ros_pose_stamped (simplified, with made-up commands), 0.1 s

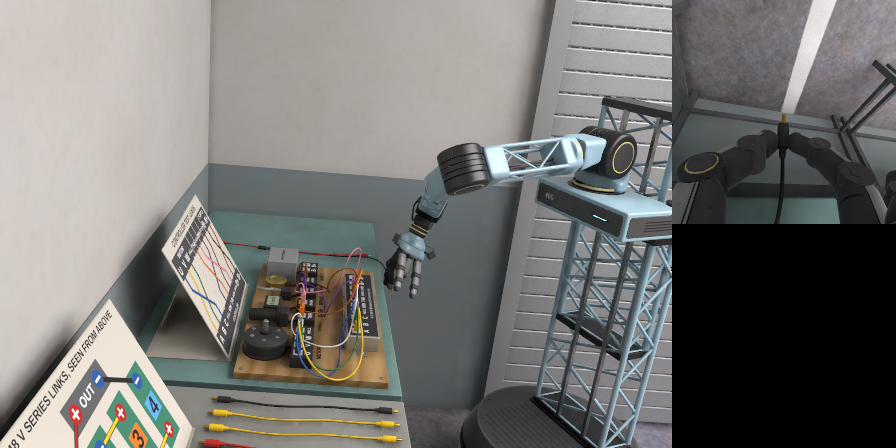R 525 -326 758, 45 3 -89, 13 99 10, 6, tips 0 -17 175, 30 120 161, 0 13 178, -30 120 161. Base. Camera 1511 1387 1612, -39 -86 -32, -92 38 8
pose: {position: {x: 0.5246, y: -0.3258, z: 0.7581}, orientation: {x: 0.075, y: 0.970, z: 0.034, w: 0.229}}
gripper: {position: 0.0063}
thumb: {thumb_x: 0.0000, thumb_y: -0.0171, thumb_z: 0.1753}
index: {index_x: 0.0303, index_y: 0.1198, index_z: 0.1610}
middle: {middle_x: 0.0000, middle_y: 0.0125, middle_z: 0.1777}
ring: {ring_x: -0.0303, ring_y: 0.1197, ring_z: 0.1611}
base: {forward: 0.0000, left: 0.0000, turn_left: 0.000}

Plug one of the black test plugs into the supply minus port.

gripper: {position: 0.0000}
thumb: {thumb_x: 0.0000, thumb_y: 0.0049, thumb_z: 0.1653}
index: {index_x: 0.0303, index_y: 0.1117, index_z: 0.1670}
middle: {middle_x: 0.0000, middle_y: -0.0215, middle_z: 0.1586}
ring: {ring_x: -0.0303, ring_y: 0.1117, ring_z: 0.1671}
